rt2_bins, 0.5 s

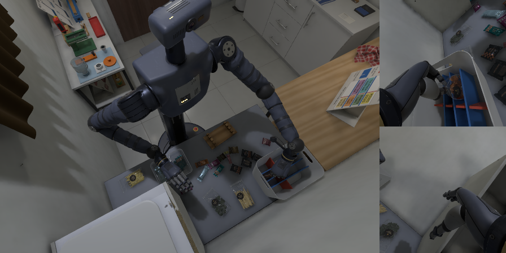R 371 -233 283, 79 4 -62, 61 13 78, 96, tips 15 -12 123, 21 106 124, 4 106 125, -13 107 122, -28 104 102. L 619 190 176, 20 5 -98, -19 98 1, 0, tips 11 -36 124, 17 -51 124, 6 -45 63, -10 -43 56, -22 -42 51. Base. Camera 516 -277 1274, -34 23 -91, 62 79 -3

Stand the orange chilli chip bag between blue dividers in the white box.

0 128 128 128 128 128 128 0 128 128 128 128 128 128 128 128 128 128 128 128 128 128 128 128 129 100 128 128 128 255 128 128 128 128 128 128 128 128 128 128 128 128 128 128 128 128 128 128
